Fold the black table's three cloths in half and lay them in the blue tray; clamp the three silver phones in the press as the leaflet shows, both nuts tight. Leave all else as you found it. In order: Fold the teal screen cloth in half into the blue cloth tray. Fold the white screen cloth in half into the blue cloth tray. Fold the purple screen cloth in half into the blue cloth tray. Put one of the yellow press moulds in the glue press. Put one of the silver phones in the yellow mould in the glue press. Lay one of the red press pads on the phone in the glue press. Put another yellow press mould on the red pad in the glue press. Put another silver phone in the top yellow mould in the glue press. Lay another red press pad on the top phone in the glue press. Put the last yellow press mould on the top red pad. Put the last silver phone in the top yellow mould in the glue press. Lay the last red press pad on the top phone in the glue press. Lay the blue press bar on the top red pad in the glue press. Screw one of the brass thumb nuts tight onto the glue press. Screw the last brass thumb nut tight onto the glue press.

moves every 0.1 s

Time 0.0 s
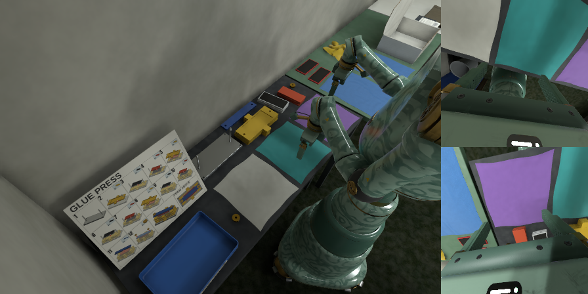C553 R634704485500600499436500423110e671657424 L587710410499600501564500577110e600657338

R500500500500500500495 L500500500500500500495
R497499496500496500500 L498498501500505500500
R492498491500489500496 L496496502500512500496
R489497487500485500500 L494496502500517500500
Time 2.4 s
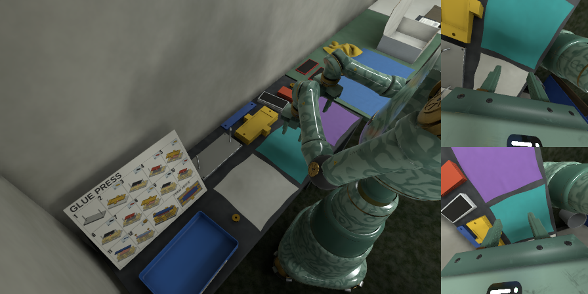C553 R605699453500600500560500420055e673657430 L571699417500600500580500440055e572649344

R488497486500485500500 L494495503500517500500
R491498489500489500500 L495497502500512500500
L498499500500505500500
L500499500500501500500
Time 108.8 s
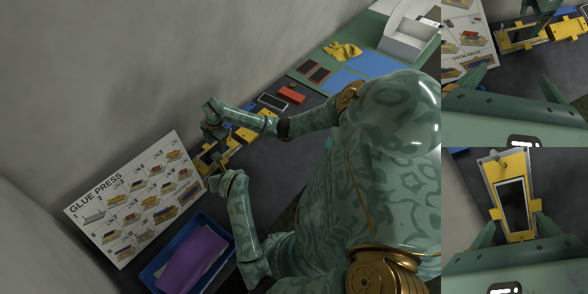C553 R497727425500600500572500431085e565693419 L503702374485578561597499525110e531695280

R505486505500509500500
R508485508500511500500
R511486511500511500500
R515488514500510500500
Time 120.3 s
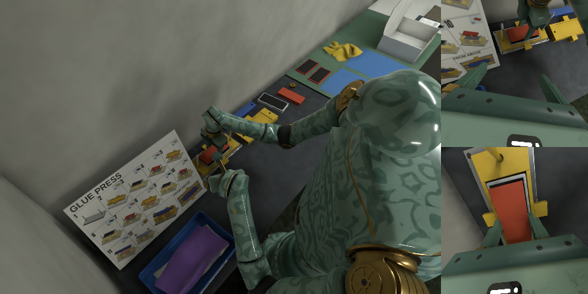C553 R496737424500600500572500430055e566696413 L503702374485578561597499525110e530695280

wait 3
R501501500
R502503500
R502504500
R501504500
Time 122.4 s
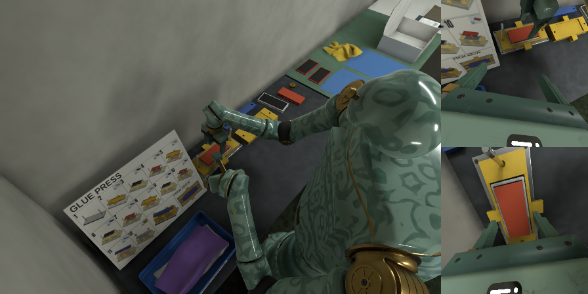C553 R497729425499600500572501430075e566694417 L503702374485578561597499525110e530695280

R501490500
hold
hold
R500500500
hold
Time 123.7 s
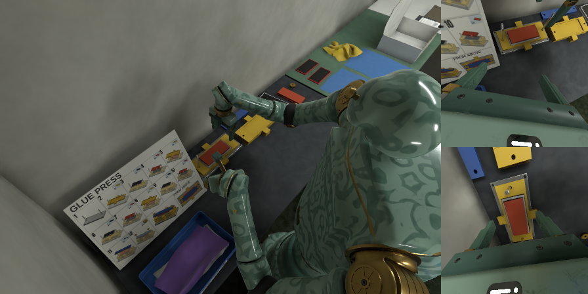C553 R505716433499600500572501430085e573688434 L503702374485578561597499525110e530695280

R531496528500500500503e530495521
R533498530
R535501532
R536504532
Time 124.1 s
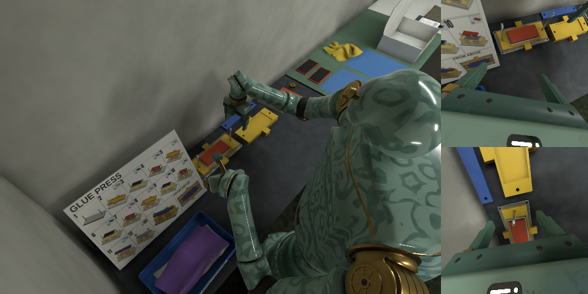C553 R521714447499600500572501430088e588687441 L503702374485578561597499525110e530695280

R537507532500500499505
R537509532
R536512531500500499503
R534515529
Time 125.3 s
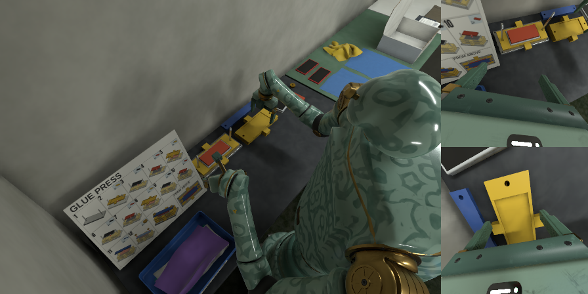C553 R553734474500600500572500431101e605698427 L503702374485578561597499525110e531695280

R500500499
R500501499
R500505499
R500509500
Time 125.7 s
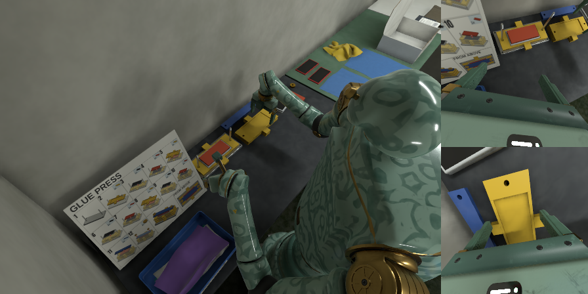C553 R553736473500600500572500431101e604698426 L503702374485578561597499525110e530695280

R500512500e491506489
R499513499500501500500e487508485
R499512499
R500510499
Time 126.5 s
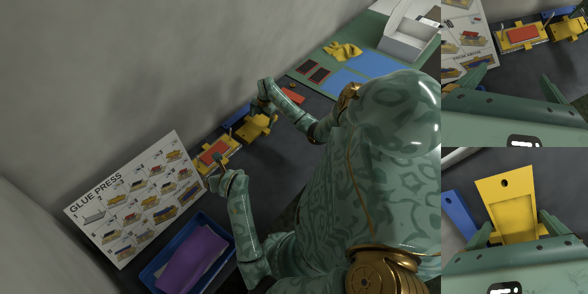C553 R552743473500600500571500430101e599702421 L503702374485578561597499525110e530695280

hold
R501500500
hold
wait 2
R500491500
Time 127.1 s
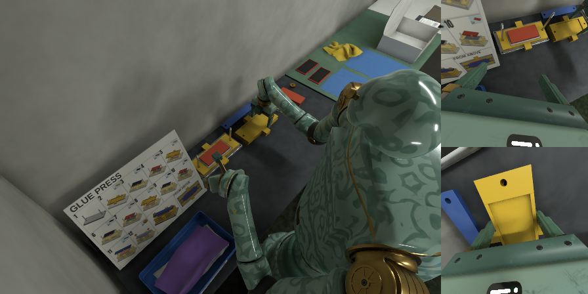C553 R552743473500600500571500430085e599702420 L503702374485578561597499525110e530695280

R500482500
R500476500
R501473500
R501475500
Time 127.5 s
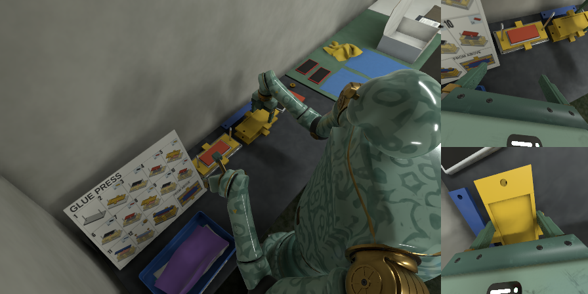C553 R552733473500600500571500430085e603699426 L503702374485578561597499525110e530695280

R500479499
R500488499
R500496500
hold
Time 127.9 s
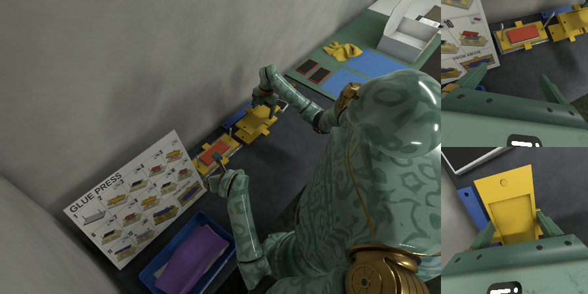C553 R552728473500600500571500430085e605696430 L503702374485578561597499525110e530695280

hold
R498487501
R494477501
R491477499
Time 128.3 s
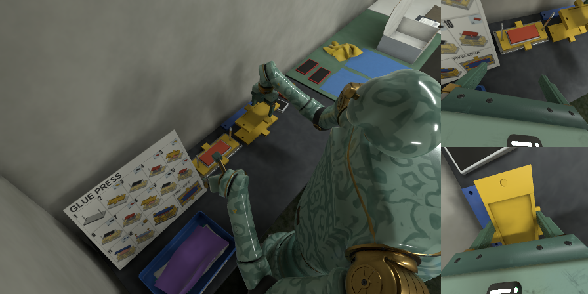C553 R551723474500600500571500430085e605694434 L503702374485578561597499525110e530695280

R489481496
R485484493
R481487490
R478491486
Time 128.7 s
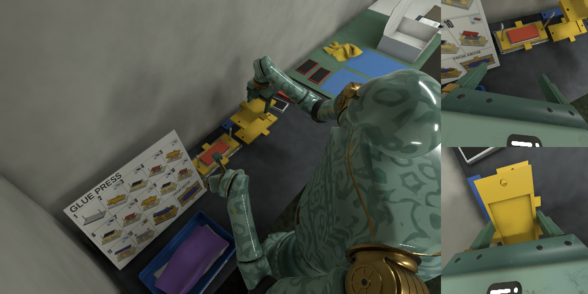C553 R544716471500600500571500430085e603689440 L503702374485578561597500525110e530695280

R476493482
R473494478
R471496475
R469497471
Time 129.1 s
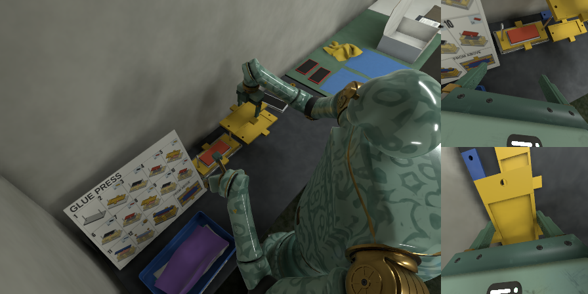C553 R532714462501600500571500430085e595688441 L503702374485578561597500525110e530695280

R467498468
R466499466
R466499465
R467499465
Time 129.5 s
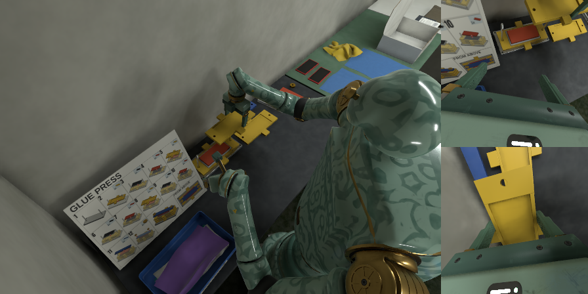C553 R517714448501600500571500430085e583687439 L503702374485578561597500525110e530695280

R469500465
R471499467
R475500470
R484502480
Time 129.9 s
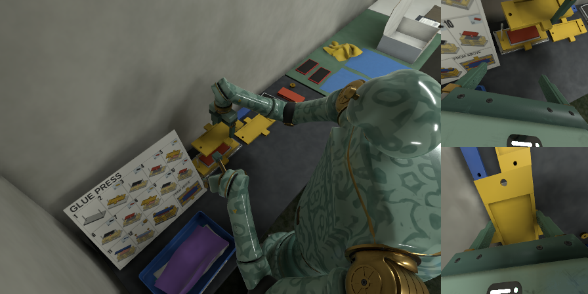C553 R504714434501600500571500430085e570688433 L503702374485578561597500525110e530695280

R493504490
R497505495
R498506496
hold
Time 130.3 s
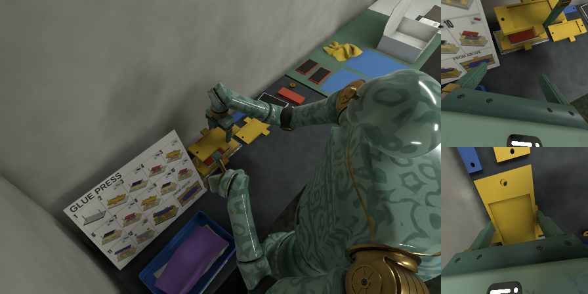C553 R502717431500600500571500430085e568690428 L503702374485578561597499525110e530695280

R499500499
R500499500
hold
hold
R501500499
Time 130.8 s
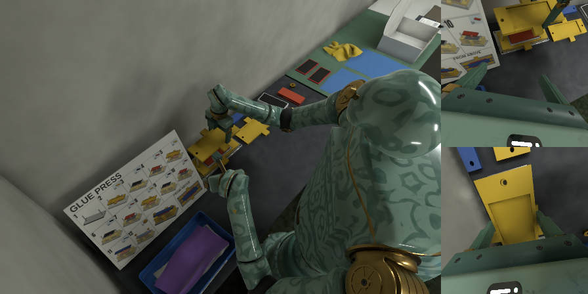C553 R502717430500600500571500430085e568690428 L503702374485578561597499525110e530695280

R501502499500499500500
R500503500
R500503500
R501503499
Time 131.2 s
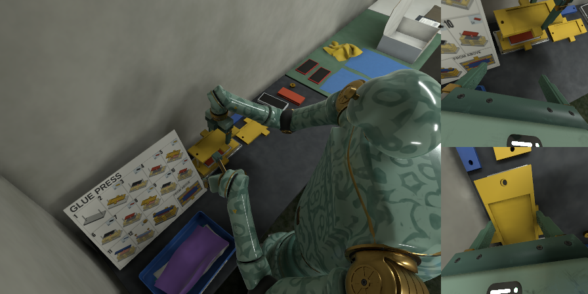C553 R502719430500600500572500431085e568691427 L503702374485578561597499525110e530695280

R501504500
R500504500
R500503499
hold
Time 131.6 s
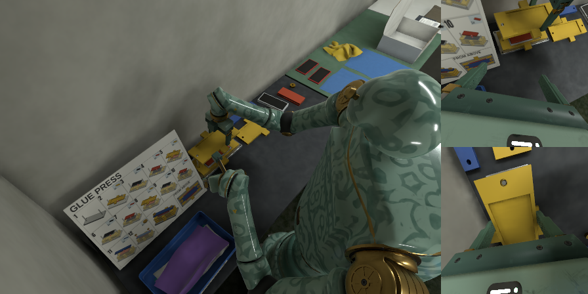C553 R502721430500600500572500431085e568692425 L503702374485578561597499525110e530695280

hold
hold
R500503500
R500507500e502503496
R501509500
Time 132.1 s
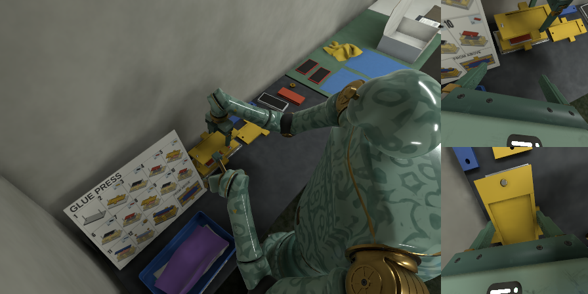C553 R501722430500600500572500431085e569693424 L503702374485578561597499525110e530695280

R501511500
R500513499
R500513499
R501513500
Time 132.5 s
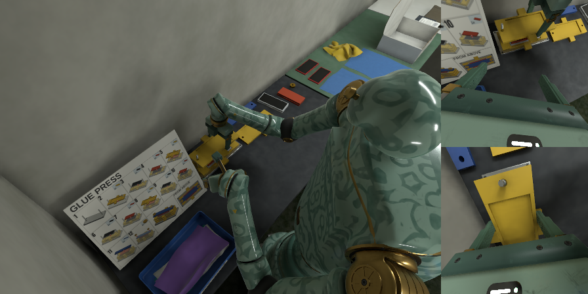C553 R501727430500600499572499431085e569695419 L503702374485578561597499525110e530695280

R501514500
R500513500
R500511500
R500510499
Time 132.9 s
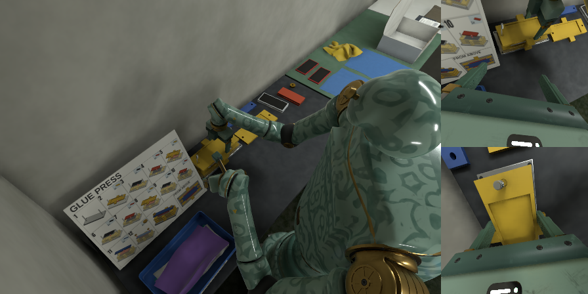C553 R502734430500600499572499431085e569697414 L503702374485578561597499525110e530695280

R501508500
R501504500
hold
hold
R500500500
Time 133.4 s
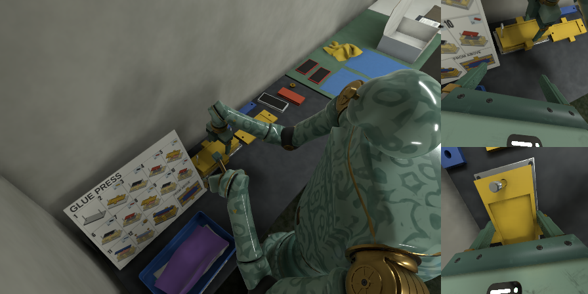C553 R502737430500600500572500431085e569698412 L503702374485578561597499525110e530695280

R500501500500500500516
hold
hold
hold
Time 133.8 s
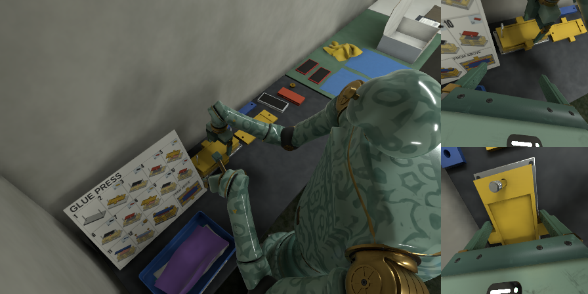C553 R502737430500600499572500431101e569698412 L503702374485578561597499525110e530695280

hold
hold
R500498500
R500486499e501496511
R500473498e499492521
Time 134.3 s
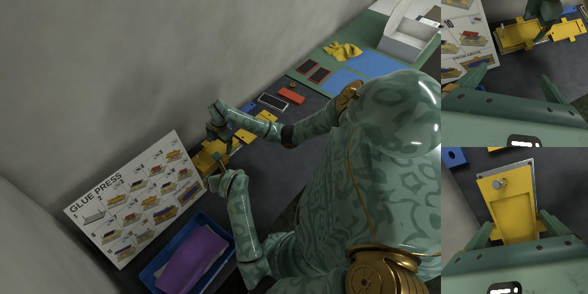C553 R501733430500600500572500431101e569697414 L503702374485578561597499525110e531695280

R499468498e497488524
R499469498500500500500
R500481499
R500494499
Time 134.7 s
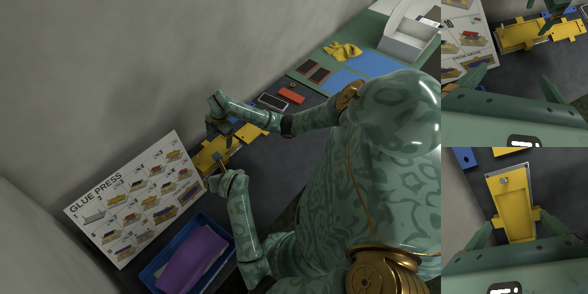C553 R501723429500600500572500431101e569693423 L503702374485578561597499525110e531695280

R500499499
R500499500
R501498501500501500500
R503494503500506500500
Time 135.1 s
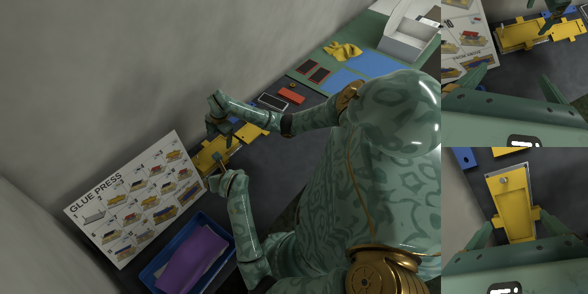C553 R501722430500600500571500429101e568693423 L503702374485578561597499525110e531695280

R505490505500511500497
R509489509500512500500
R513491512500513500500
R516492517500513500500
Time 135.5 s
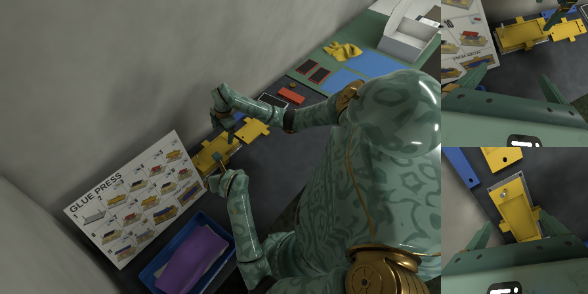C553 R506718434500600500556501417098e571691427 L503702374485578561597499525110e531695280

R519493520500513500500
R522495523499513500500
R525497526499512500497
R527498529500512499500
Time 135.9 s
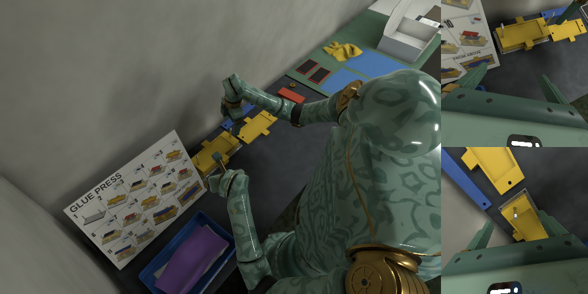C553 R516716445499600500538500408095e580690434 L503702374485578561597499525110e531695280

R529499531500513499500
R531500532500513500500
R532501534500513500497
R532502536500513499500e524499507
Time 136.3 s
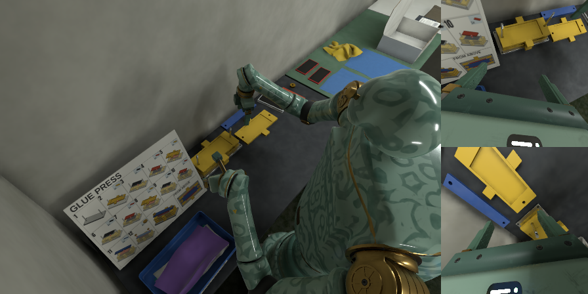C553 R530716460499600499519499402092e591690438 L503702374485578561597499525110e531695280

R533503537501513499500
R533504538501513500500
R533505538500513500500
R533506537500513499500
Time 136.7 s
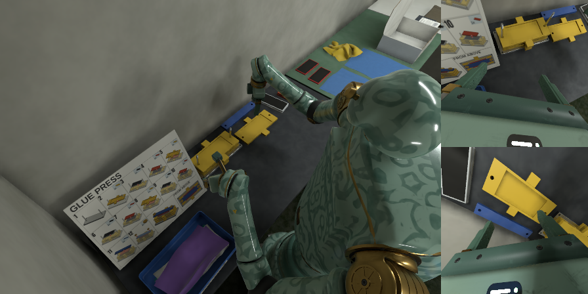C553 R545718476499600499499499400092e599691439 L503701374485578561597499525110e530695280

R533508537501513499496
R531509536501513499500e504500499
R529510534500513499497e501499501
R528510533500513499500e496499501
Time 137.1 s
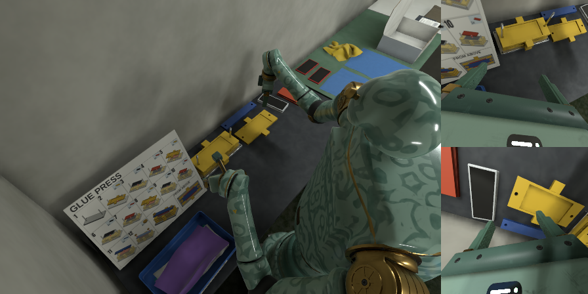C553 R558722492500600499479499402088e601690439 L503702374485578561597499525110e530695280

R526512531501513500500e493500500
R522513527501513500500
R520514524501513499497
R516516520501513499500
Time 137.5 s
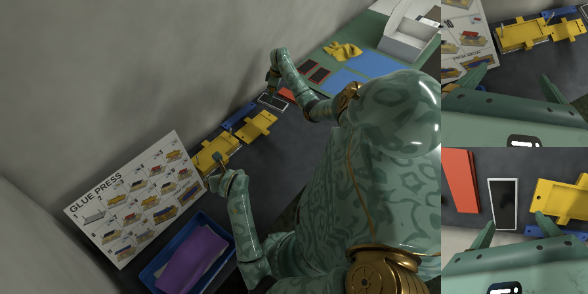C553 R568728504499600500459499409085e597690439 L503702374485578561597499525110e531695280

R513517516501513500500
R509518511501512500500
R505518506500511499500
R502512502500507499500
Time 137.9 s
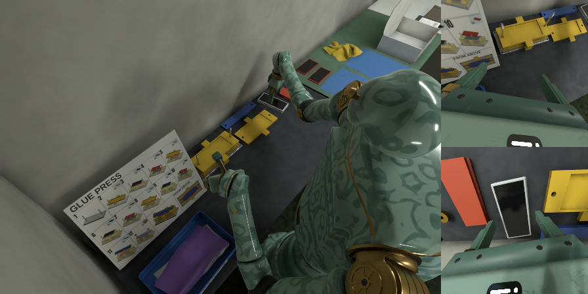C553 R572736508500600499444499417085e591689439 L503702374485578561597499525110e531695280

hold
R499500499
R499499499501500500500
hold
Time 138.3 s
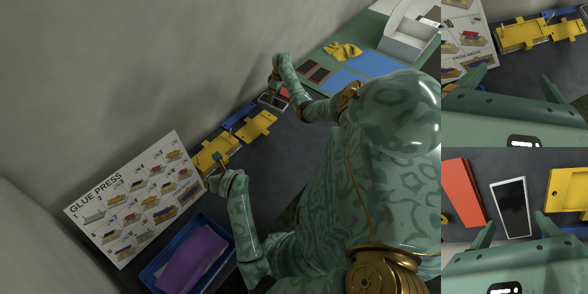C553 R572736508500600500443500418085e590690438 L503702374485578561597499525110e530695280

R500500500
hold
R500504500
R500508500500501500500
R500511499
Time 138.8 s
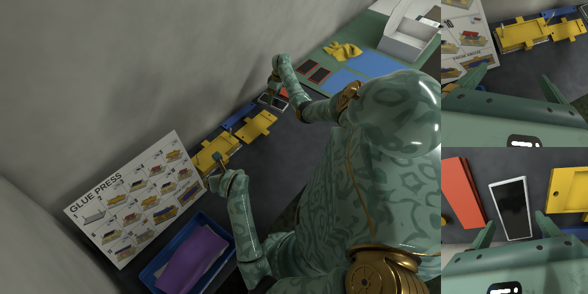C553 R572738508500600500443500418085e589690438 L503702374485578561597499525110e530695280

R500512500500501500500
R500511500500501500500e499500499
R500509499
hold
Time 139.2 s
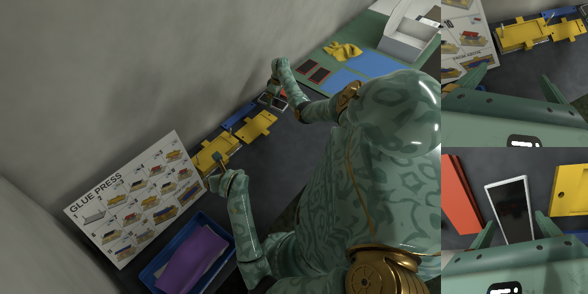C553 R572743508500600500442500419085e588690438 L503701374485578561597499525110e531695280

hold
hold
R500500500500500500465
hold
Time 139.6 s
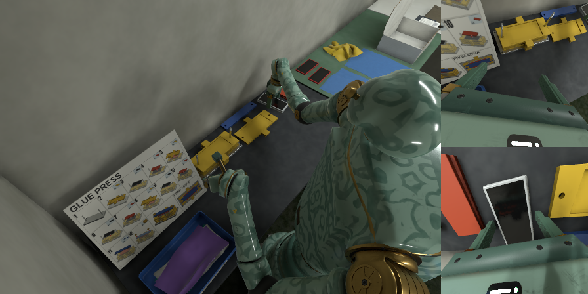C553 R572743508500600500442500419071e588690437 L503702374485578561597499525110e531695280

hold
hold
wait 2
R500491500
R500482500
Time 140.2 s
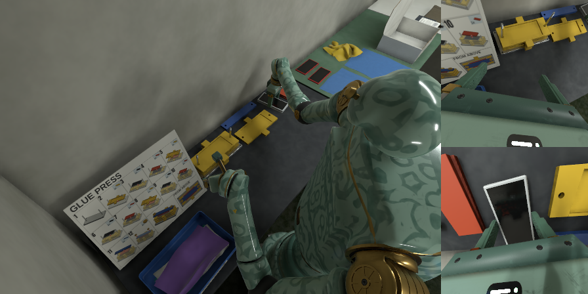C553 R572742508500600500441500419069e588690437 L503702374485578561597499525110e531695280

R501479500
R501480499
R500488500
R500496500
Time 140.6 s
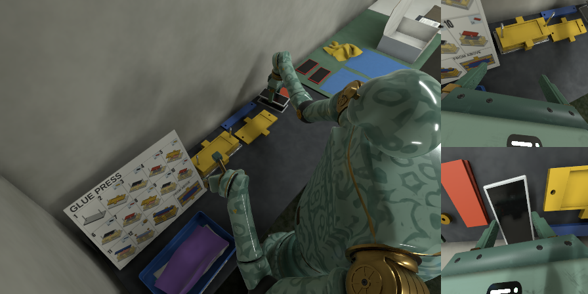C553 R572735508500600500442500419069e590689439 L503702374485578561597499525110e531695280

hold
hold
R499490498500495500500
R496481494500489500500e513499503
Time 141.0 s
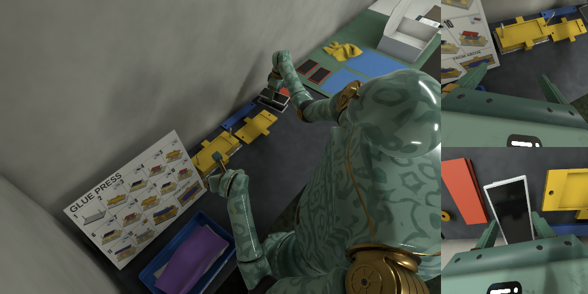C553 R571732507500600500446500416069e591689439 L503702374485578561597499525110e531695280

R492480489500487500500e516500502
R487482484500487500500e514501501
R483483479500487500500
R479484475499486500500
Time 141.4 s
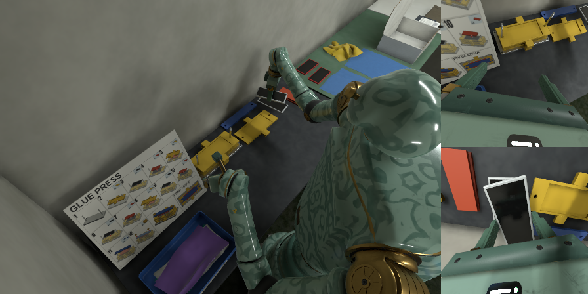C553 R565724500500600501464501407069e598690439 L503702374485578561597499525110e531695280

R476485471499486500500
R474487468499487501500
R471488465499487501500
R469488463499487500500
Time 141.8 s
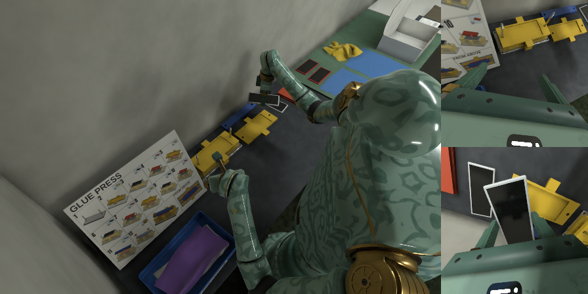C553 R552719486500600501484501401069e600691438 L503702374485578561597499525110e531695280

R468489461499487500500
R467491461499486501500e495497504
R465492460499486501500e490496504
R465492459499487500500e485496504
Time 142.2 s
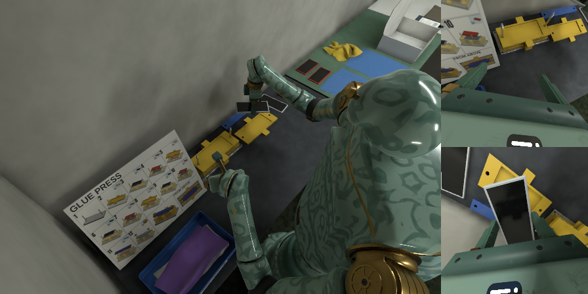C553 R537715469500600500505500400069e598689440 L503701374485578561597500525110e531695280

R465493459500487500500e481496503
R465495460500487501500e478497500
R465496461499487501500e475498497
R466497462499487501500e472498495
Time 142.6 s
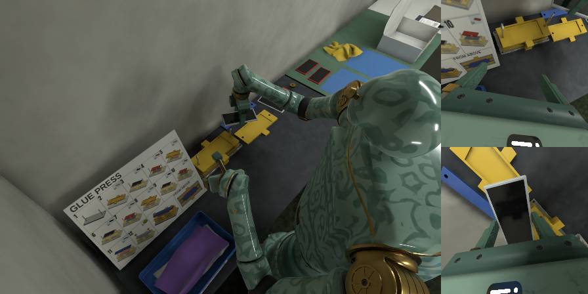C553 R522714452500600500525500403069e588687441 L503702374485578561597500525110e531695280

R468498463499486501500
R469499465500486501500
R471500468500487501500
R473501471500487500500
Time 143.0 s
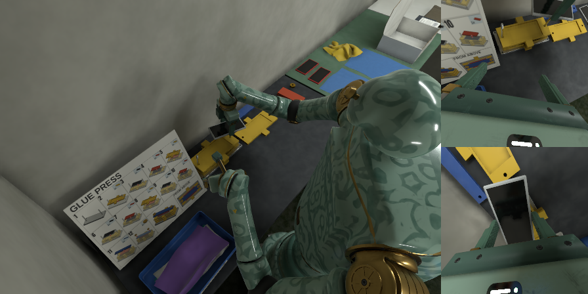C553 R508714437500600500544500410069e576687436 L503702374485578561597500525110e531695280

R476503474500487500500
R479504476500487501500
R483506480499487501500
R486507484500487500500
